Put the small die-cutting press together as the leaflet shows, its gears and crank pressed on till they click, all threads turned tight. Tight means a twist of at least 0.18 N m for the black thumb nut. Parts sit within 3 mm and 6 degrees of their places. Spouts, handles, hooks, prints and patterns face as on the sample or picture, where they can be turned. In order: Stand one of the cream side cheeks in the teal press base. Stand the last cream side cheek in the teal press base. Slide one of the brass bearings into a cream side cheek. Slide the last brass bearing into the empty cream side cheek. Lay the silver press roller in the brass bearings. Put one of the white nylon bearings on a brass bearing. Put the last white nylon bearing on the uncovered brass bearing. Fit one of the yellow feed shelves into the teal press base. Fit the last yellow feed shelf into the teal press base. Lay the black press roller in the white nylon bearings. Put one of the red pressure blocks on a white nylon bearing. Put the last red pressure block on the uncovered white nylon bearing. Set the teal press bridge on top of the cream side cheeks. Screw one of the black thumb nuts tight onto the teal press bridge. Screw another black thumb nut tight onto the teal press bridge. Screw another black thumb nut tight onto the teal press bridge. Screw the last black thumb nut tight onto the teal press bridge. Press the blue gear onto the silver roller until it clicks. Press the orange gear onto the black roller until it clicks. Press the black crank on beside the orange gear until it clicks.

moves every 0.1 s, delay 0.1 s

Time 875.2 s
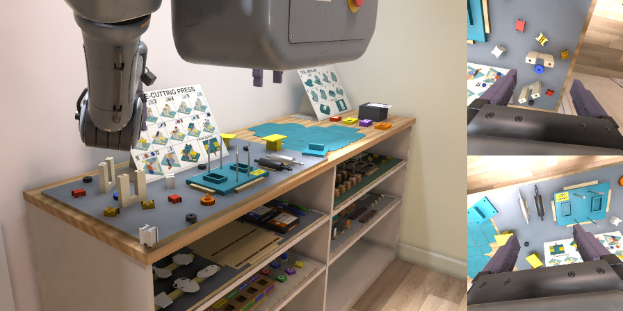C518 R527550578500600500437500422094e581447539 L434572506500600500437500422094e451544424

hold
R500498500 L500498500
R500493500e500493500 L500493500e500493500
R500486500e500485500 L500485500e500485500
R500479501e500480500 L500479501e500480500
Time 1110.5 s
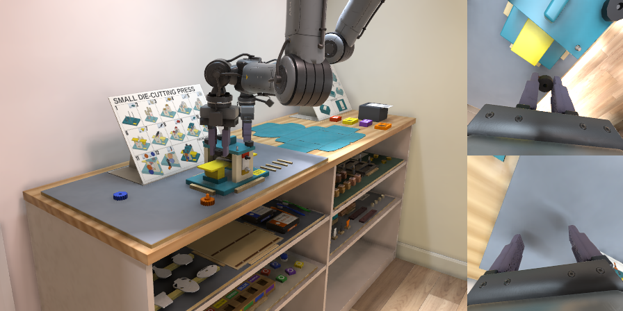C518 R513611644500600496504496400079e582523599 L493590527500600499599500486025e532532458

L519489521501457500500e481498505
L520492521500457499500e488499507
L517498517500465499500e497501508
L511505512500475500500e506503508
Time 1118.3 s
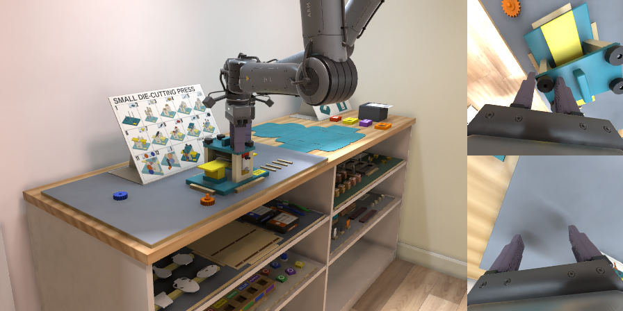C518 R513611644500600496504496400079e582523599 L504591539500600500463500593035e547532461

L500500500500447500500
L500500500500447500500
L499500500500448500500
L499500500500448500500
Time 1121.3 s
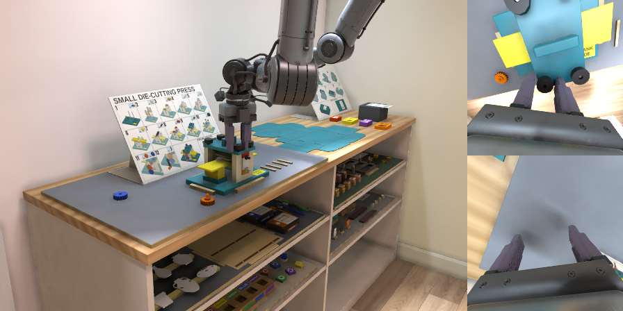C518 R513611644500600496504496400079e582523599 L504591539500600500590500543035e530533463

hold
hold
L500500500500513500500
L500500500500535500500
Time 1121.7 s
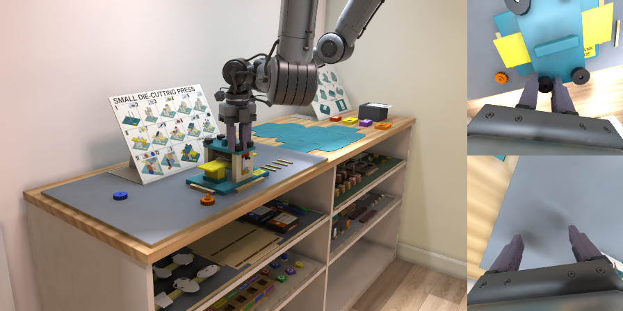C518 R513611644500600496504496400079e582523599 L504591539500600500591500543026e530533463

L500500500500550500500
L500500500500554500500
L500500500500555500500
L500500500500555500500
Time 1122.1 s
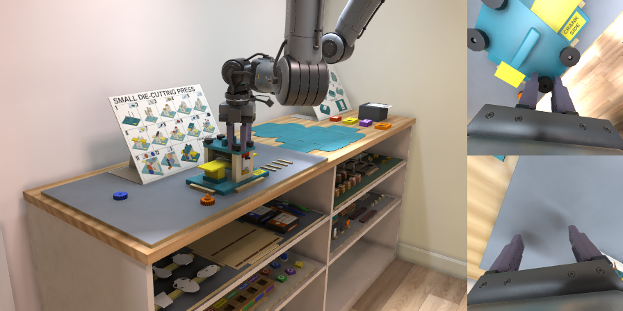C518 R513611644500600496504496400079e582523599 L504591539500600500595500468026e535533461

L500500500500555500500
L500500500500555500500
L501500500500555500500
L501500500500555500500
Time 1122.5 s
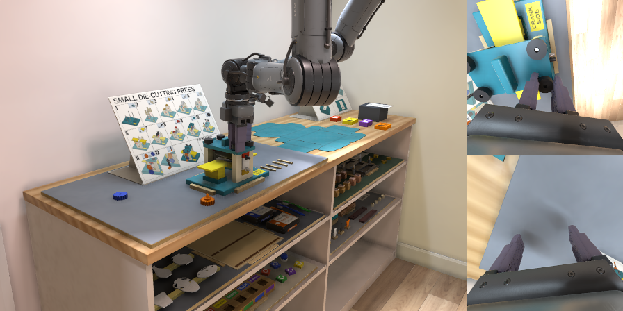C518 R513611644500600496504496400079e582523599 L504592539500600500549500413026e539532459

L501500500500554500500
L501500500500555500500
L501500500500555500500
L501500500500555500500
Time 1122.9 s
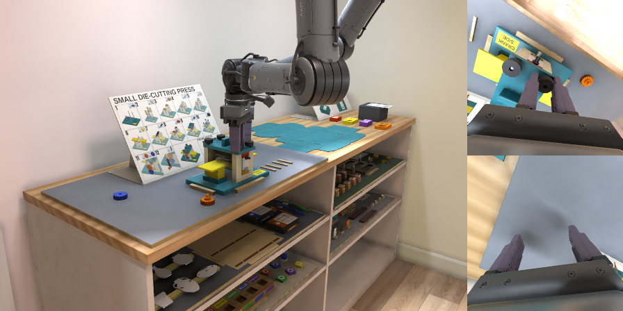C518 R513611644500600496504496400079e582523599 L504592539500600500458500409026e543532458

L501500500500555500500
L501500500500555500500
L500500500500555500500
L500500500500555500500
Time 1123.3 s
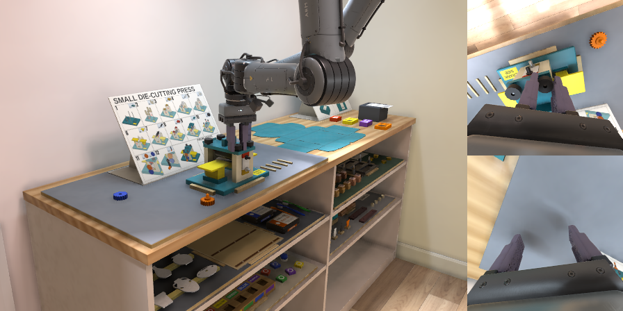C518 R513611644500600496504496400079e582523599 L504592539500600500404500470026e546532460

L500500500500555500500
L500500500500554500500
L500500500500554500500
L500500500500555500500
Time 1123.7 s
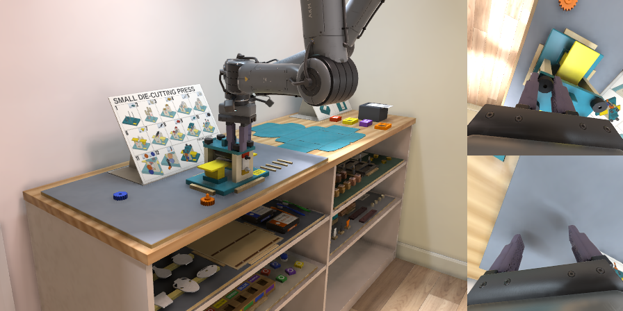C518 R513611644500600496504496400079e582523599 L504592539500600500409500541026e548532463

L500500500500555500500
L500500500500555500500
L500500500500555500500
L500500500500555500500
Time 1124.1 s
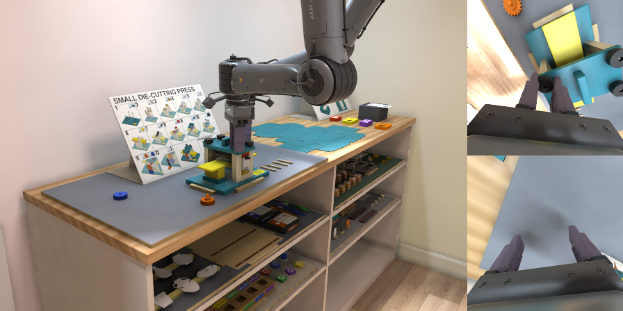C518 R513611645500600496504496400079e582523599 L504592539500600500480500598026e549533468

L500500500500555500500
L500500500500555500500e500500509
L500500500500555500500e500500503
L500500500500555500500e500500500
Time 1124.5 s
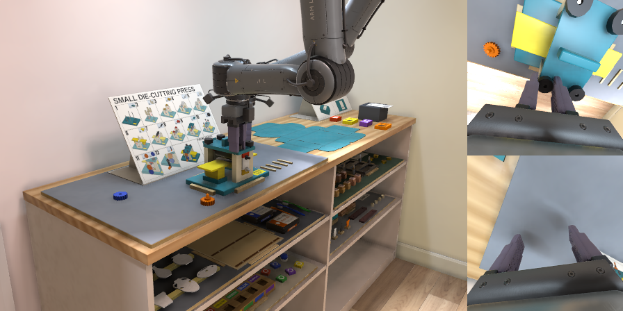C518 R513611644500600496504496400079e582523599 L504592539500600500560500580026e549533473

L500500500500555500500e500500500
L500500500500555500500e500500502
L500500500500543500500
L500500500500520500500e500500500
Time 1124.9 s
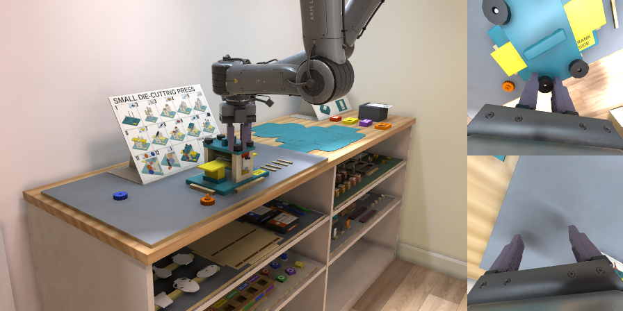C518 R513611644500600496504496400079e582523599 L504592539500600500599500512026e549533473

L501500500500505500500
hold
hold
L500500500500500500510
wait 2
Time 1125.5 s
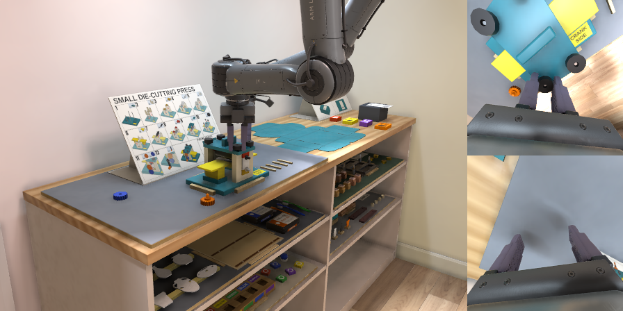C518 R513611644500600496504496400079e582523599 L504592539500600500600500502026e549533473

hold
hold
hold
L500500500500488500500
